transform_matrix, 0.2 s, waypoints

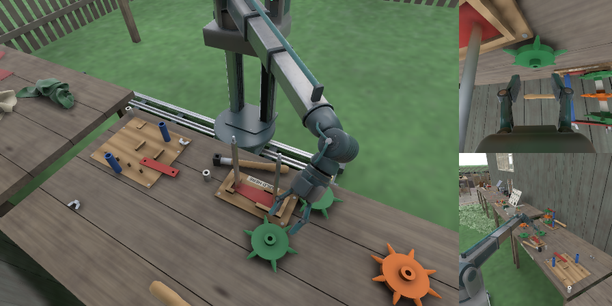R 833 582 851, 66 -24 -71, 34 94 0, 58. Base. Camera 1124 645 1465, -53 -38 -76, -51 86 -7
matrix: -0.667 0.340 0.663 0.833 0.241 0.940 -0.240 0.582 -0.705 0.000 -0.709 0.851; gripper: 0.058
base: 0.000 0.000 0.000

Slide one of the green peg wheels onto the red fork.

matrix: -0.667 0.340 0.663 0.847 0.241 0.940 -0.240 0.578 -0.705 0.000 -0.709 0.837
